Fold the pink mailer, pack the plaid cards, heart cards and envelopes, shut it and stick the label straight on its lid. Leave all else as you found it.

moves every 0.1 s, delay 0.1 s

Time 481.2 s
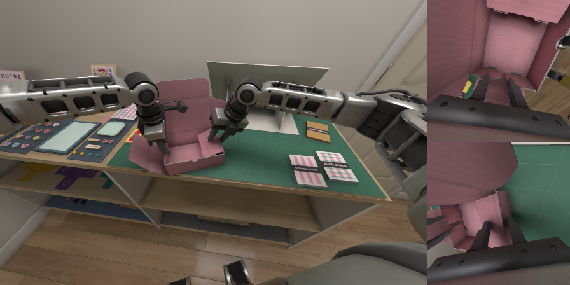C544 R502591346463592515591532527038e590541313 L459589336498599512524512404039e407524282 E486545

R499510505515504490500
R499510505515504490497
R500511506514504490500
R499513506514503491500e486502506
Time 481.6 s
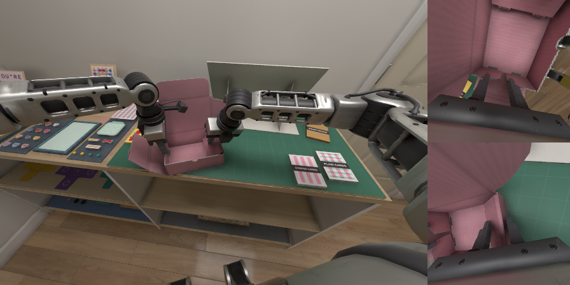C544 R502594348477590537595513527032e585541315 L459589336498599512524512404039e407524282 E486545

R500517506515503492497e486505505
R501519506515503494500
R502515504510502497500
R504509503504501499494
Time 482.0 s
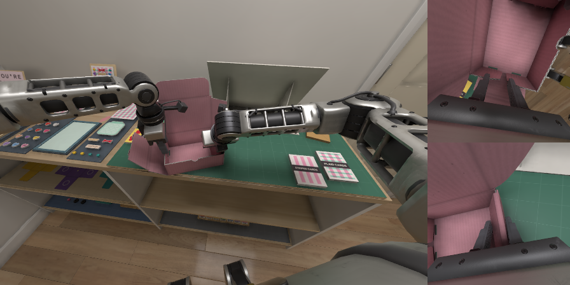C544 R502600349486582556597500525027e581544316 L459589336498599512524512404039e407524282 E486545

R506502503
R507501504499500499490
R507500504499501499490
R504500503500501498490
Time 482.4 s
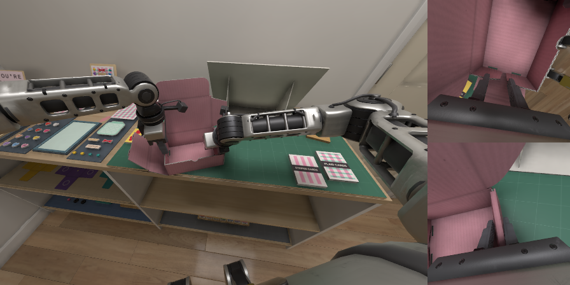C544 R503600350484582555597502525017e583544315 L459589336498599512524512404039e407524282 E486545

R503500503500501498491
hold
hold
R500501502
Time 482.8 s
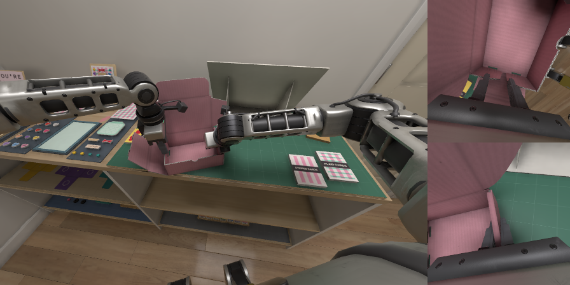C544 R504600350486582556597500524009e583544315 L459589336498599512524512404039e407524282 E486545

R499505502500500500497
R499509502
R500514502
R500519502
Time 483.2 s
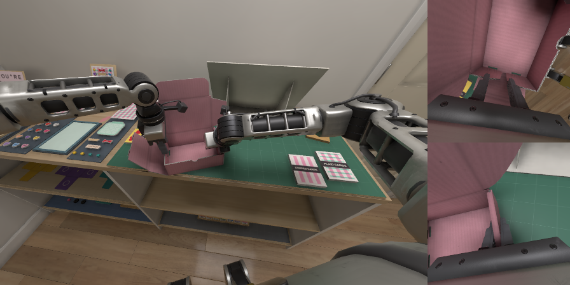C544 R504600350486582556597500524009e583544316 L459589336498599512524512404039e407524282 E486545

R500523501
R500526501499500500506
R500526501
hold
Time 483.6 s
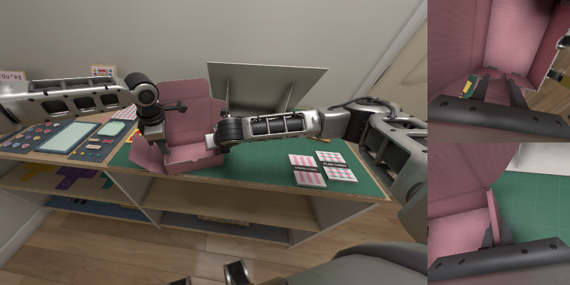C544 R504602350486581556597500525010e582545316 L459589336498599512524512404039e407525282 E486545

hold
hold
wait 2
R500512502 L499502496497495500500e499496499
R500506502 L499491494497489499489e498491498
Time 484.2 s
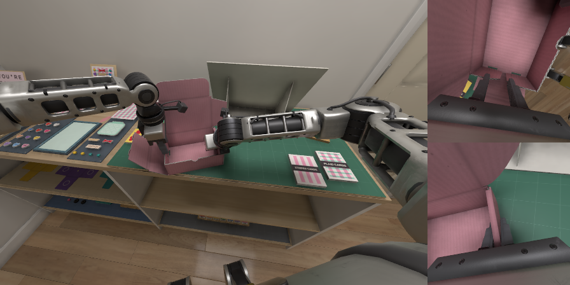C544 R504602350486582556597500524009e582545316 L459589336498599512525512404039e407524282 E486545

R500504502 L501483491497484498500e499488498
L501478492497482497491
L499481493497482496500
L496486495498483495496
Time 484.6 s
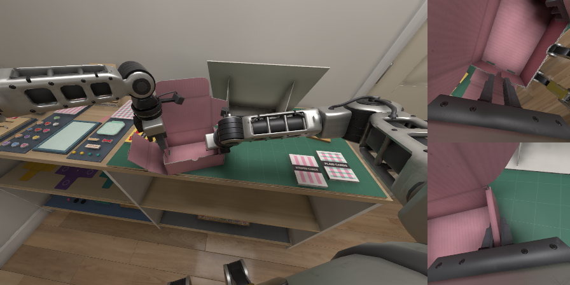C544 R504601350485582555597500525009e583545315 L459581332499600507547507412020e405519280 E486545

L493489496499483493500
L492492498499483492497
L490493499499484492500
L489495500499484491497
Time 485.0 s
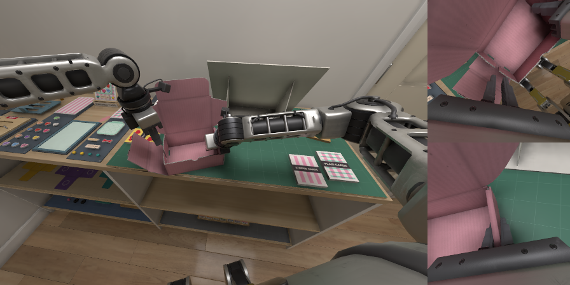C544 R504601350485582555597500525009e583545315 L456577330508600507568500426013e400519275 E486545

L489495500499484491500
L489495500498484491500
L489494500498485491500
L489495501497485490497e487500486
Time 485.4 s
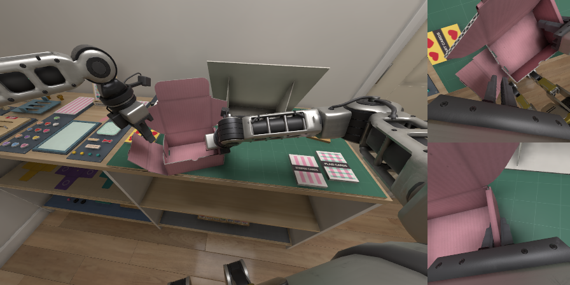C544 R504601350485582555597501525009e583545315 L452574330519598508582489444010e393521270 E486545

L489495501497485490500e488501487
L488495501496484491500
L488495500496485491500
L488496500495485491495
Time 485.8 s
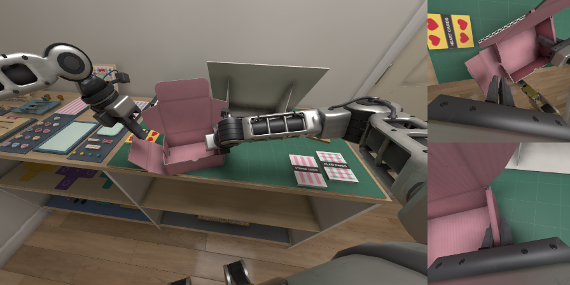C544 R504602350485582555597501525009e583545315 L447572330531595509590474465005e389522264 E486545

L487497499495485492500
L485500499494484493500
L481504498494484494500
L478507496493484496500
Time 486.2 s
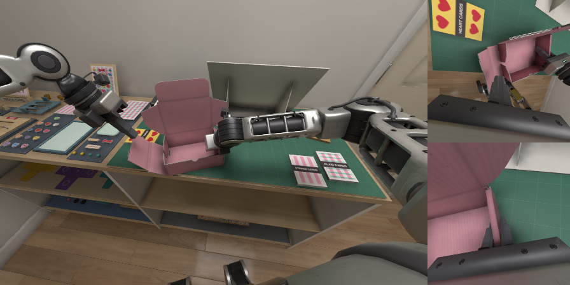C544 R504602350485582555597501525009e583545315 L441571329539591510592462489000e385524259 E486545

L477509495492483497500
L479513496492484498500
L488524498494487499500e496505493
L500533501496491499500e500506500
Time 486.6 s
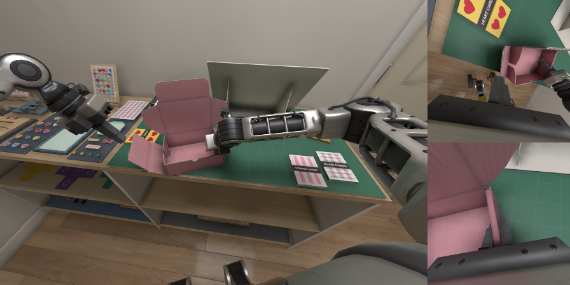C544 R504602350485582555597500525009e583545315 L432575327541591510589458515000e382526254 E486545

L514526504498495499500e504507508
L524514506499498500510
L528508507
L528508507500500500537
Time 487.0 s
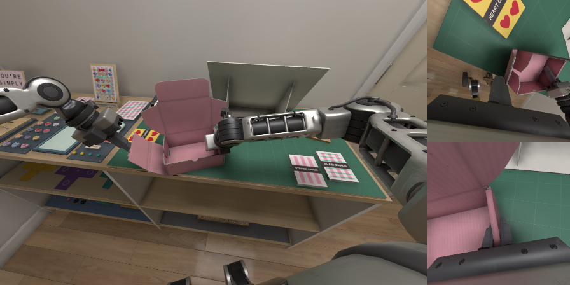C544 R504602350485582555597500525009e583545315 L438585328541591510588458522010e385529259 E486545

L529509508
L534514509500501500505
L530503509
L527501508502499501500e512497516
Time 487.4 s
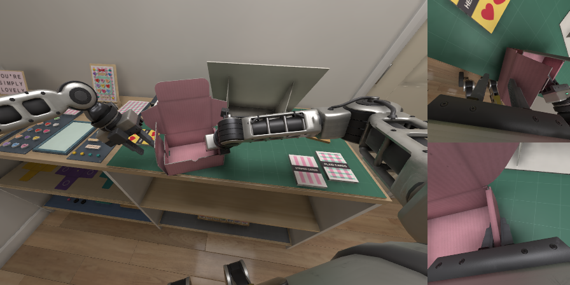C544 R504602349485582555597500525009e583545315 L450587331541591511588457522042e390530266 E486545

L526506509506498502500e509497511
L524511510512498503496e507498508
L516514508513497507500
L506513506511497512500
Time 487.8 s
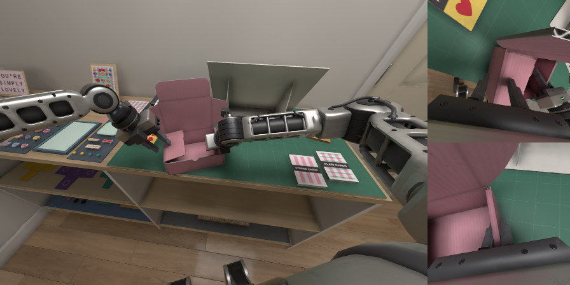C544 R504602350486582555597500524009e583545315 L460589335537590522589459519037e393528270 E486545

L500511505510497514500
R499504501 L499510505509496515497
L498509504509496515500
L498509504508496515500
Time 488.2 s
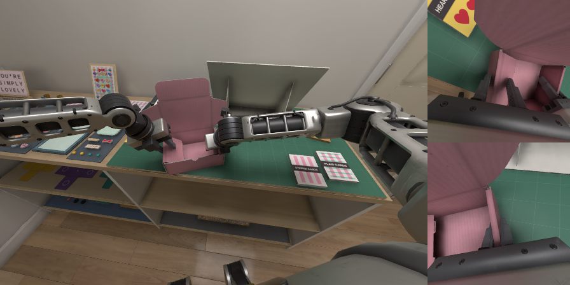C544 R504602350486582555597500524009e583545315 L461593337514591538595477520034e397525274 E486545

L497511504508496515500
L497512505509496515497
L496516505510497515500
L497518505510497513500e518507513
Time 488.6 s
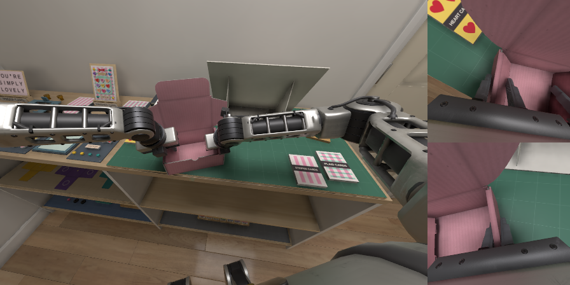C544 R504602350486582555597500524009e583545315 L461597338495587549597493523032e404525280 E486545

L496513502507498507500e510504507
L494506500503499502492e500503500
L492502499e495500497
L491501499499500501490e496500497
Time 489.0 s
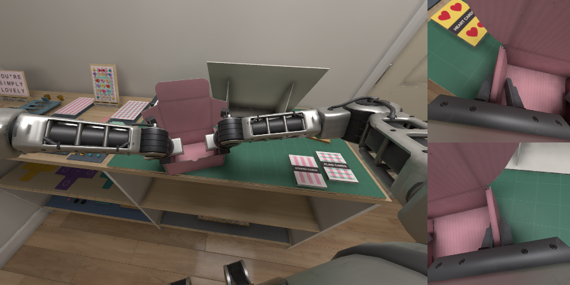C544 R504602350486582555597500525009e583545315 L460601339487582556597499524026e406527281 E486545

L493500500499500502490
L496500500499500502490
L497500500499500502491
hold
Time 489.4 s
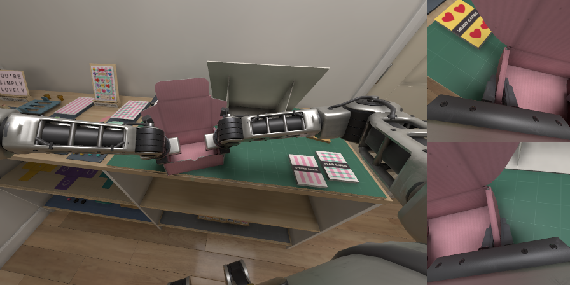C544 R504602350486582555597500524009e583545315 L458600338487582556597499524010e405526280 E486545

L500500501500500501497
L500501500
L500504501
L500509501
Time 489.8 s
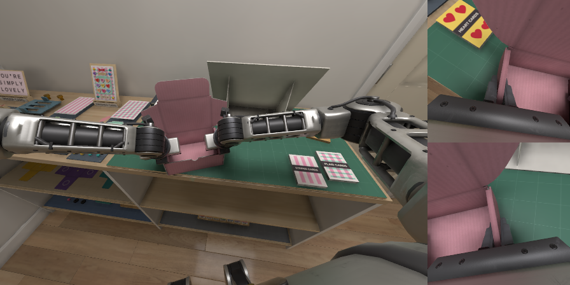C544 R504602350486582555597500524009e583545315 L458600338486582556597500524009e405526281 E486545

L500513501
L500518500
L500522500
L500525500
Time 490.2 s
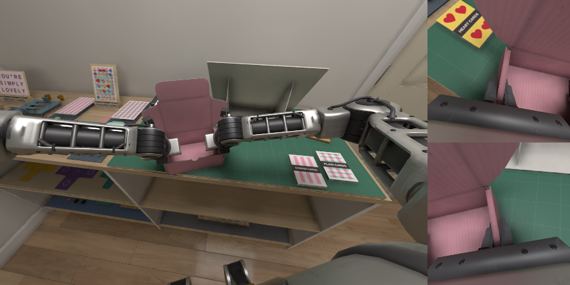C544 R504602350486582555597500524009e582545315 L458601339485581557597500525010e405528281 E486545

L500524500
hold
hold
R500502501 L500513500
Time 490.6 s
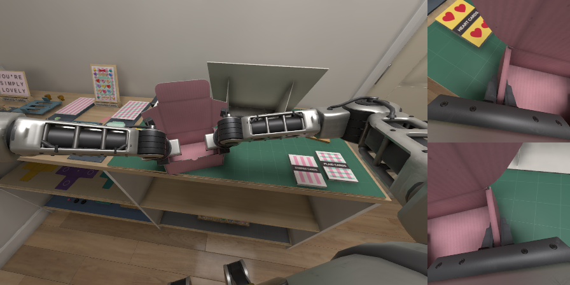C544 R504602350486582555597500524009e582545316 L458602339485581556597501525009e406528282 E486545

R500500501501500500517 L500504500499500500517e501497500
R500497501 L500498500
R501491501500500500500 L501491500499500499519
R501479497495500499500 L501473496493500498500
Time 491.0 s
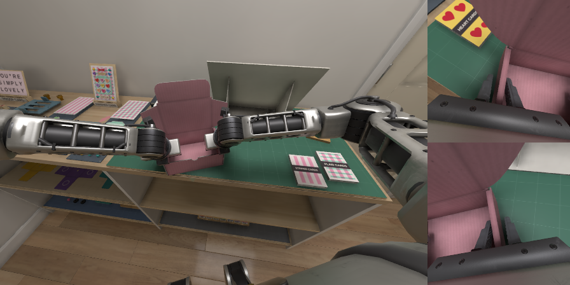C545 R504599349486583554597500524026e583544315 L458599338486583554597501524028e405526280 E486545

R502469493490500498503 L501458490486501497505
R503464491488500497500e500475504 L497455485485505498500
R506466490488500497506 L490464484486509500506
R516474490489502497500 L482478485490513503500
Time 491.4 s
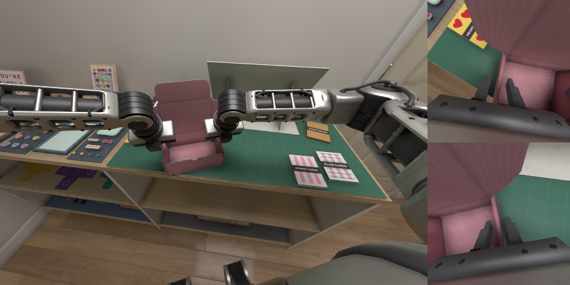C545 R505586346489590542597501524035e583535316 L456583333491592538598503517039e401515276 E486545

R527484491491503498506 L478489487494517505506e482490481
R534493491493503500500 L477495487496518506500e481493480
R537499492495503500507 L476497487497518506506e481496479
R538501492496504500500 L475497487497518506500
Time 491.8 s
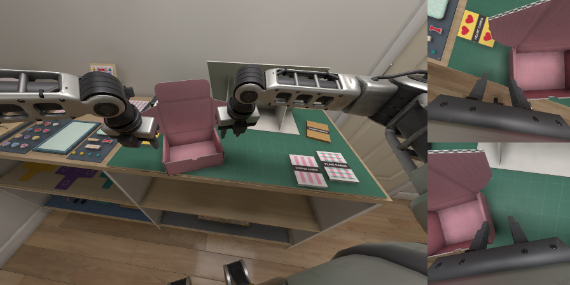C545 R519581342492594532598502520048e594532311 L446580327493594534599511492051e393512267 E486545

R537502492495504500506 L475497487497519505506
R538502493495504500500 L476497487497519505500
R538502493496504500506 L476498488497518505506
R537502492496504500500 L477498490497518505500
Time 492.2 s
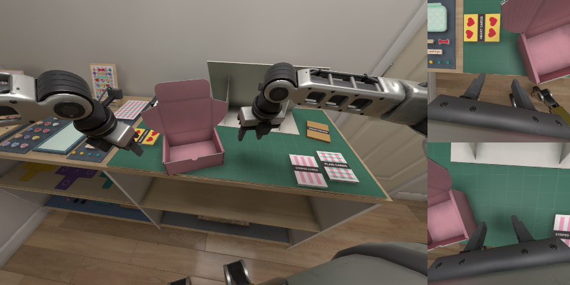C545 R535582339493596526599503514060e607532301 L436578321495595531592517464063e386513257 E486545

R537502492496504500506 L479497493498519505506
R538502492496504500500 L483499499498519505500
R538501492496504499506 L487501507498519505505e499497497
R538501493495504499500 L492503517497519505500e505499509
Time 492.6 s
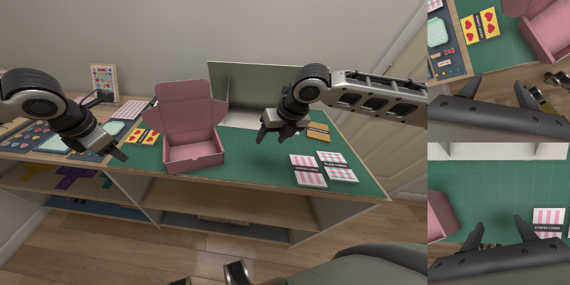C545 R551583336495598521600504508072e617531289 L429578321497596529577521440074e383513252 E486545

R537502493495504500507 L496503523498519505506e508500515
R538502493496504500500 L497505526498519505500
R538502492496504499506 L497504527498519504506
R537501492496503499500 L498504527498519504500
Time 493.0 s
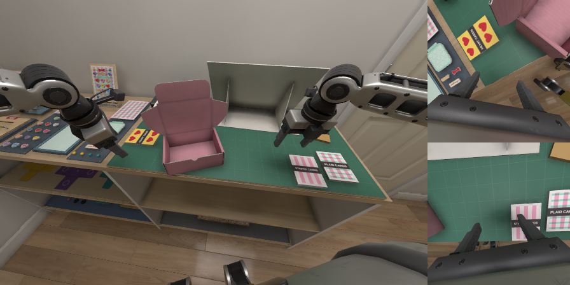C545 R567584333496599515600504502085e624530277 L427580331498596526556523420086e386514259 E486545

R537501493496503499506 L498504527499519504506
R538501492496504499500 L498505527499519504500
R538502492496504499506 L498504527499519504506
R538502492496504499500 L498504527499519503500
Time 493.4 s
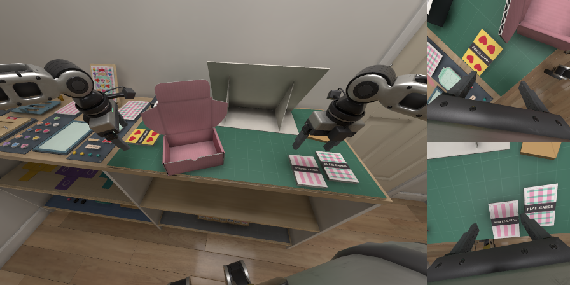C545 R584584330498600509600503497097e628528267 L426582343500597524530523407098e392517267 E486545

R538502493496504499507 L498504527499519503506
R537501493496504499500e504500483 L498505527499519504500
R537501492496504499506e503502484 L498505527499519504506e520504518
R538501492496504499500 L497504527499519503500
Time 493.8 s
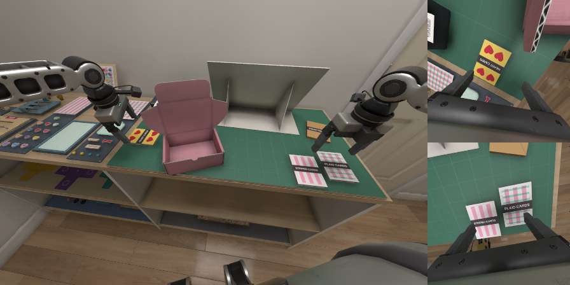C545 R600584327499600503600501491110e629528259 L425583354502598522502522402110e400519275 E486545

R535501493496504499500 L497503525500518503500
R522501495 L499503515500511502500
L500501506500504501500
R501500500
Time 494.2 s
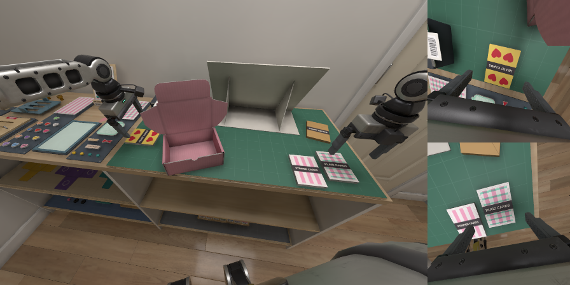C545 R609585325500600500599500487110e630528256 L424584361503598520485520403110e406522280 E486545

L499500500
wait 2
L500499499
R500499499 L500498499
L500498499
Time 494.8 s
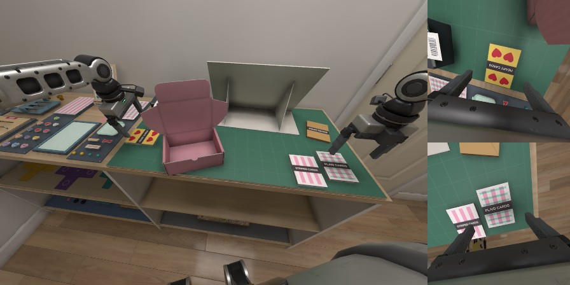C545 R610585325500600500599500488110e630527256 L424584361503598520485521403110e405522280 E486545

R500500499
hold
hold
R500513503500500500494
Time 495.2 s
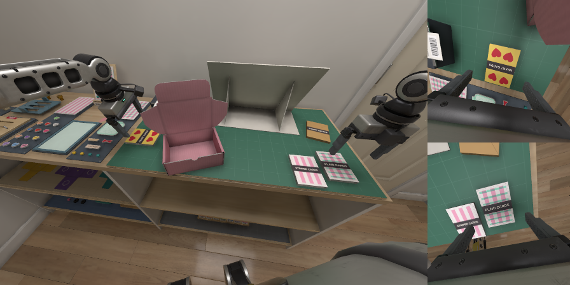C545 R610585325500600500599500487110e630527256 L424584361503598521485521403110e405522280 E486545

R500526506500500500488
R500532507
R499531506
R499525503
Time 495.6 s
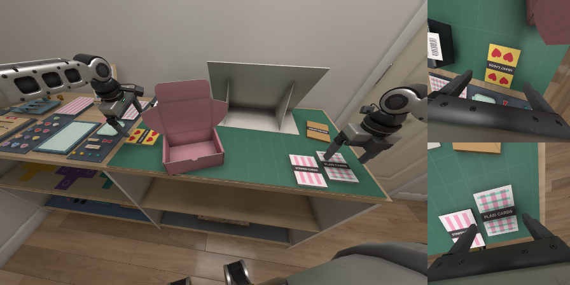C545 R609597327500600500599500487098e629528259 L424584361503598521485521403110e405522280 E486545

R500519501
R500515501500500501500
R500514500
R500509500
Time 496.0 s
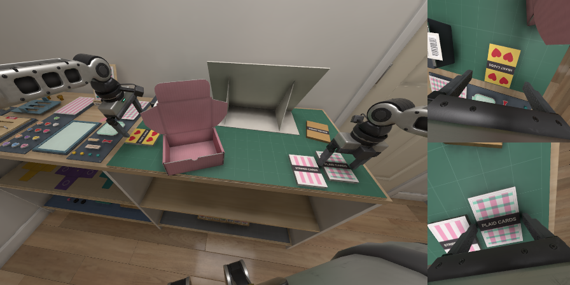C545 R609604328500600499599500487098e629528261 L424584361503598521485521403110e405522280 E486545

hold
hold
R500500500500500500488
hold
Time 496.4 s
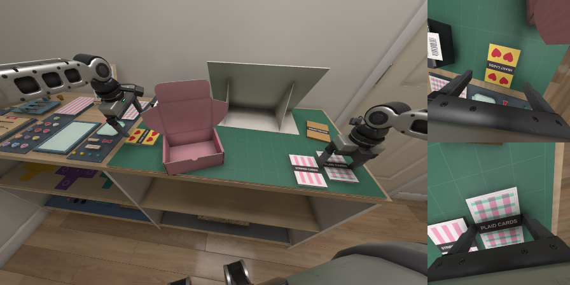C545 R609605328500600500599500488088e629528262 L424584361503598520485521403110e405522280 E486545

hold
hold
R500496499500500500497
R500477498
R497457497
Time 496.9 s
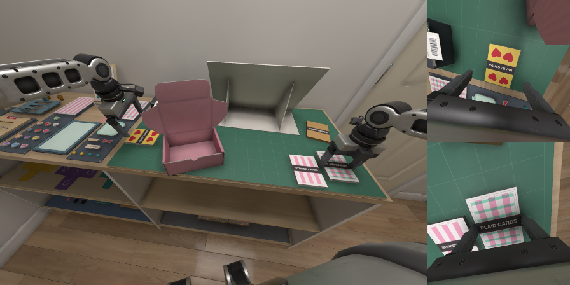C545 R609598327500600500599500487089e629528260 L424584361503598520485521403110e405522280 E486545

R483456498500505500500
R466468501500510500500
R453483504500513500500
R447493505500514500500
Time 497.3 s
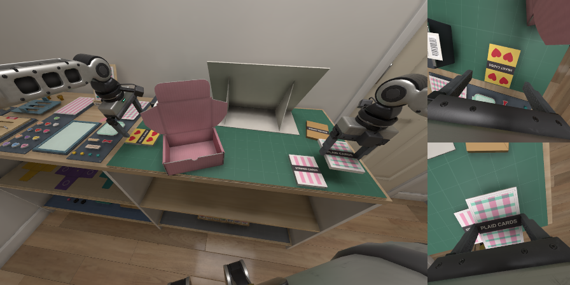C545 R597587327500600500597500476089e629528262 L424584361503598520485521403110e405522280 E486545

R445497506500515500500
R444497506500515500500
R445497506500515501500
R445497506500515501500e483503541
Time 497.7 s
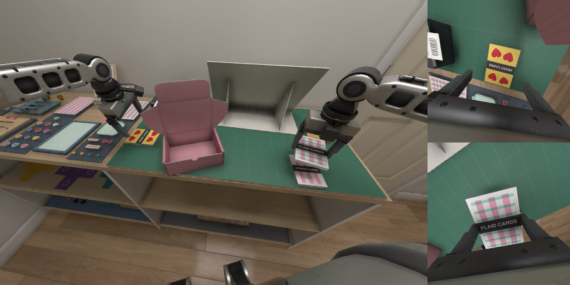C545 R573585329500600501589500455089e624530278 L424584361503598520485521403110e405522280 E486545

R445497505500515501500e477502542
R445496506500515500500e473501543
R445497506500516500500e471502541
R445497506501516501500e465502540
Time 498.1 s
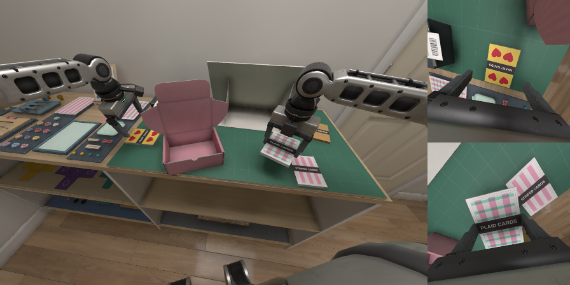C545 R550584332500600500577500436089e612531296 L424584361503598521485521403110e405522280 E486545

R445497506501515501500e463502537
R445496506500515501500e459501535
R445497506500515501500e456500532
R445497505500515501500
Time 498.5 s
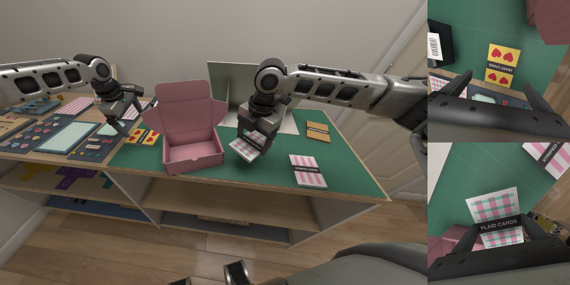C545 R526583334500600501561501421089e595532311 L424584361503598521485521403110e405522280 E486545

R445497505501515500500
R445496506501515500500
R445497506500515501500
R445497506500515501500
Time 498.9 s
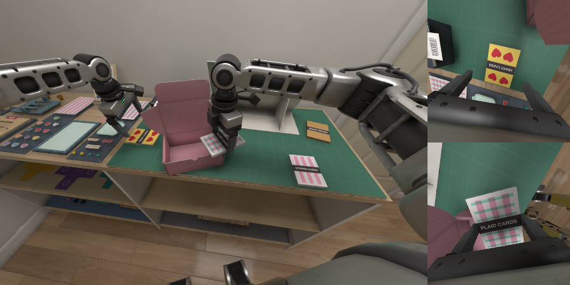C545 R502582336500600501542501409089e573532320 L424584361503598521485521403110e405522280 E486545

R445497506501515501500e448496508
R449496505501514501500e452495504
R468498503501509501500e470497501
R489500502e490500500
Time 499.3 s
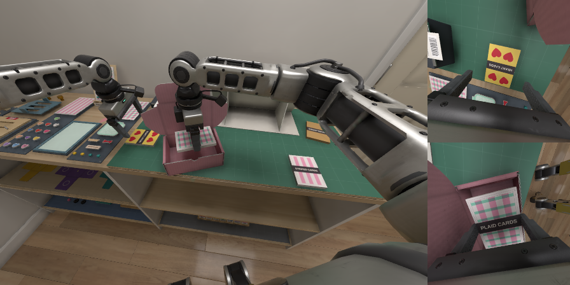C545 R483581337500600501524501403089e553531322 L424584361503598520485521403110e405522280 E486545

Re501499500
hold
R500502500
R499517502
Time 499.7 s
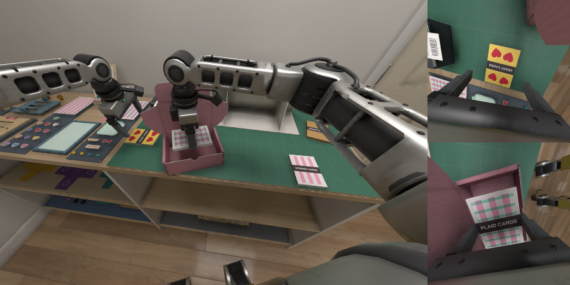C545 R482582338499600502524502403089e553531322 L424584361503598521485521403110e405522280 E486545

R499534504
R499544504
R500542502
R500530500
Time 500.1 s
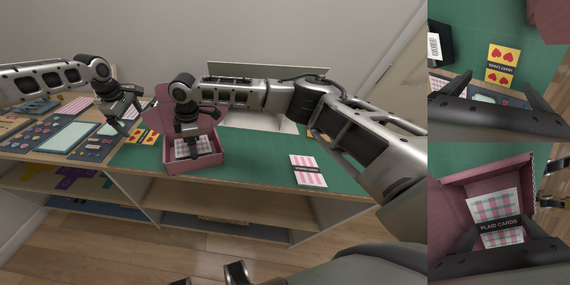C545 R482597339499600502524502403089e552539321 L424584361503598520485521403110e405522280 E486545

R500517499
R500511500
R501509501
R500505500
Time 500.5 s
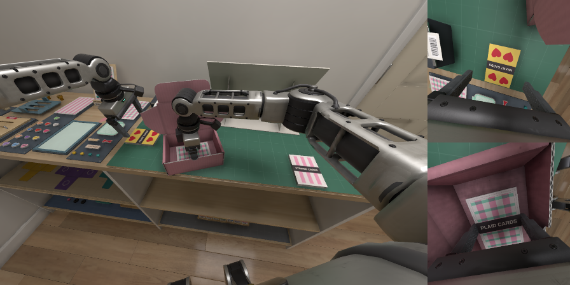C545 R482603339499600502524502403089e552542320 L424584361503598521485521403110e405522280 E486545

R500502500500500500507
hold
hold
hold
R500496500e500494501
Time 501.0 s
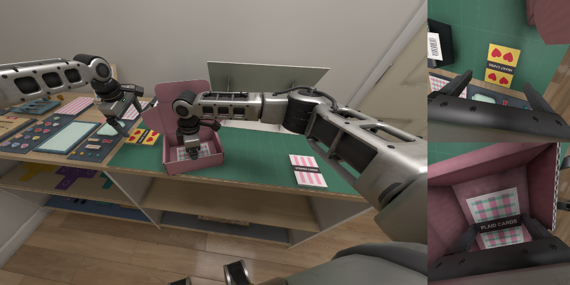C545 R482604339499600502524502403096e552543320 L424584361503598520485521403110e405522280 E486545

R500478500
R501458500501500500500
R503448500
R509451500502498500500
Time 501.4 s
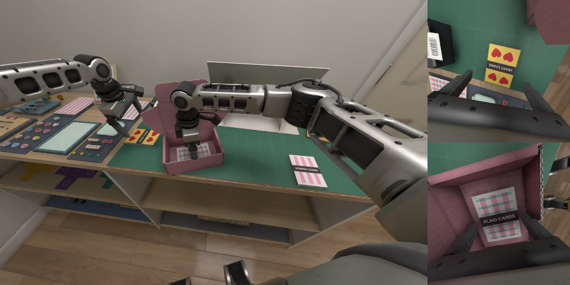C545 R482592339499600503524503403096e553535321 L424584361503598520485521403110e405522280 E486545

R525466501502495499500e523480501
R542482502502492498503
R551493502503491497500
R553496502503490498500
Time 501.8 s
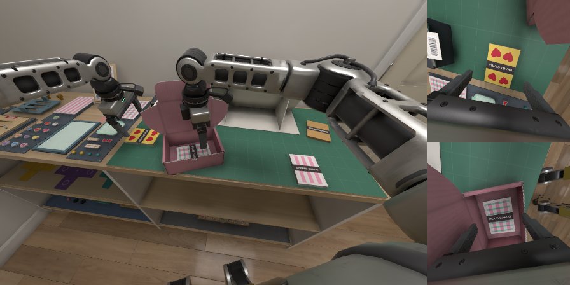C545 R495579340500600506532506405099e568529321 L424583361503598521485521403110e405521280 E486545

R553498502503490497500
R553498503502490497500
R552498503502490497500e545495481
R553498502502490497503
